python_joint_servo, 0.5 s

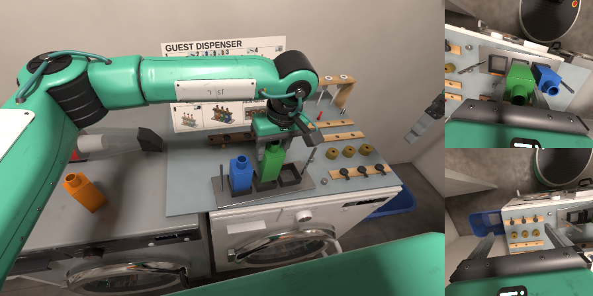R joints 28 123 -30 121 115 -77 12, 351 -536 244, 0 0 -100, 0 100 0, 110. L joints 95 -9 -89 90 -86 90 -80, 430 -203 163, 0 0 -100, -3 100 0, 49. Torso joints 630. Base. Camera 130 -19 568, 64 -13 -76, -20 -98 0
right.servo_j([0.483, 2.138, -0.532, 2.119, 2.013, -1.339, 0.215])
right.gripper.move(0.110)
left.servo_j([1.653, -0.153, -1.561, 1.568, -1.497, 1.564, -1.393])
left.gripper.move(0.049)
torso.move(0.630)
base.move(0.000, 0.000, 0.000)

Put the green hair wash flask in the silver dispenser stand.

left.servo_j([1.647, -0.153, -1.568, 1.567, -1.502, 1.560, -1.403])
left.gripper.move(0.038)
